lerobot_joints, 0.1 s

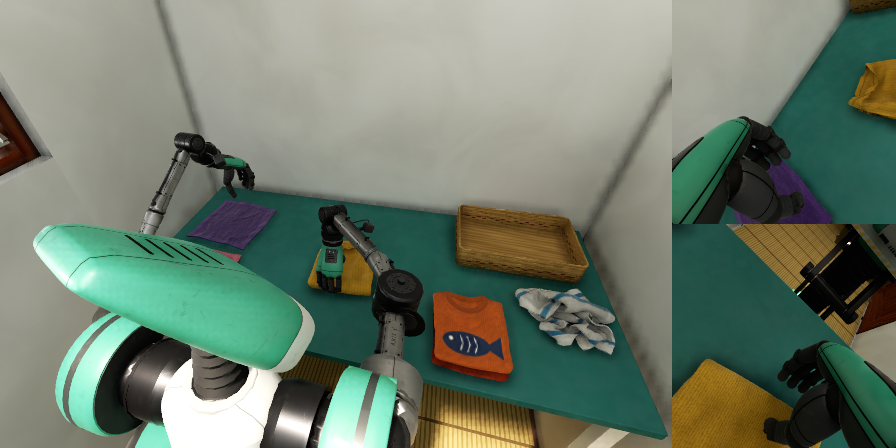R joints 94 3 -84 50 95 -107 -139, 556 -11 869, 28 4 -96, -95 -14 -28, 44, tips 14 17 125, 21 77 125, 4 76 126, -12 77 122, -28 79 109. L joints 89 43 -36 68 68 -90 -12, 648 330 1084, 1 0 -100, -91 41 0, 40, tips 14 -19 125, 21 -75 125, 4 -74 125, -13 -75 122, -28 -77 109. Torso joints 202. Base. Camera -109 -244 1651, 74 26 -62, 30 -95 -4
{"right_j1.pos": 93.9, "right_j2.pos": 3.2, "right_j3.pos": -83.8, "right_j4.pos": 50.4, "right_j5.pos": 94.5, "right_j6.pos": -106.6, "right_j7.pos": -139.3, "right_grip.pos": 46, "right_thumb_x.pos": 14.4, "right_thumb_y.pos": 17.2, "right_thumb_z.pos": 124.6, "right_index_x.pos": 21.1, "right_index_y.pos": 76.9, "right_index_z.pos": 125.3, "right_middle_x.pos": 3.7, "right_middle_y.pos": 76.5, "right_middle_z.pos": 125.5, "right_ring_x.pos": -12.3, "right_ring_y.pos": 77.3, "right_ring_z.pos": 121.9, "right_little_x.pos": -27.8, "right_little_y.pos": 79.4, "right_little_z.pos": 109.3, "left_j1.pos": 88.5, "left_j2.pos": 43.2, "left_j3.pos": -36.5, "left_j4.pos": 67.7, "left_j5.pos": 68.0, "left_j6.pos": -90.3, "left_j7.pos": -11.5, "left_grip.pos": 42, "left_thumb_x.pos": 14.4, "left_thumb_y.pos": -19.1, "left_thumb_z.pos": 124.7, "left_index_x.pos": 20.6, "left_index_y.pos": -74.7, "left_index_z.pos": 125.3, "left_middle_x.pos": 3.9, "left_middle_y.pos": -74.3, "left_middle_z.pos": 125.5, "left_ring_x.pos": -12.7, "left_ring_y.pos": -75.0, "left_ring_z.pos": 121.6, "left_little_x.pos": -27.9, "left_little_y.pos": -77.0, "left_little_z.pos": 109.3, "t1.pos": 202.1, "forward.pos": 0.0, "left.pos": 0.0, "turn_left.pos": 0.0}

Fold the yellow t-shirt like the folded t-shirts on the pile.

{"right_j1.pos": 93.5, "right_j2.pos": 2.2, "right_j3.pos": -84.0, "right_j4.pos": 48.4, "right_j5.pos": 94.2, "right_j6.pos": -106.6, "right_j7.pos": -140.3, "right_grip.pos": 46, "right_thumb_x.pos": 14.5, "right_thumb_y.pos": 17.1, "right_thumb_z.pos": 124.6, "right_index_x.pos": 21.0, "right_index_y.pos": 77.1, "right_index_z.pos": 125.3, "right_middle_x.pos": 3.7, "right_middle_y.pos": 76.5, "right_middle_z.pos": 125.5, "right_ring_x.pos": -12.3, "right_ring_y.pos": 76.6, "right_ring_z.pos": 121.9, "right_little_x.pos": -27.7, "right_little_y.pos": 78.8, "right_little_z.pos": 109.3, "left_j1.pos": 88.5, "left_j2.pos": 43.2, "left_j3.pos": -36.5, "left_j4.pos": 67.6, "left_j5.pos": 68.0, "left_j6.pos": -90.2, "left_j7.pos": -11.5, "left_grip.pos": 42, "left_thumb_x.pos": 14.5, "left_thumb_y.pos": -18.8, "left_thumb_z.pos": 124.7, "left_index_x.pos": 20.6, "left_index_y.pos": -74.7, "left_index_z.pos": 125.2, "left_middle_x.pos": 3.9, "left_middle_y.pos": -74.4, "left_middle_z.pos": 125.5, "left_ring_x.pos": -12.7, "left_ring_y.pos": -75.0, "left_ring_z.pos": 121.6, "left_little_x.pos": -27.9, "left_little_y.pos": -77.2, "left_little_z.pos": 109.3, "t1.pos": 202.1, "forward.pos": -0.1, "left.pos": -0.1, "turn_left.pos": 0.0}
